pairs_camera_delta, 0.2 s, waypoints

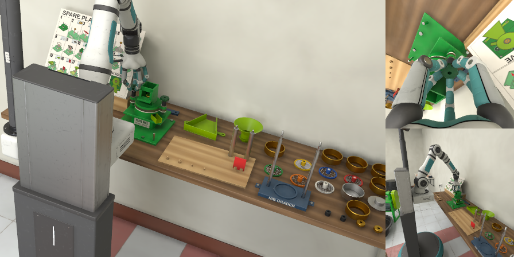R -245 -177 2018, -1 87 50, 62 -38 68, 30, tips 0 -23 146, 22 -7 146, 14 19 146, -13 19 146, -22 -7 146. Base. Camera 1119, 13 -84 -53

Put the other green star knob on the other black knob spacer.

position x=-1 y=+3 z=+1 rotation rx=-1.4 ry=+1.7 rz=-3.1 grip=-2 thumb thumb_x=+0 thumb_y=-1 thumb_z=+0 index index_x=+1 index_y=+0 index_z=+0 middle middle_x=+1 middle_y=+0 middle_z=+0 ring ring_x=+0 ring_y=+1 ring_z=+0 little little_x=+0 little_y=-1 little_z=+0 | base forward=+0 left=+0 turn_left=-0.1
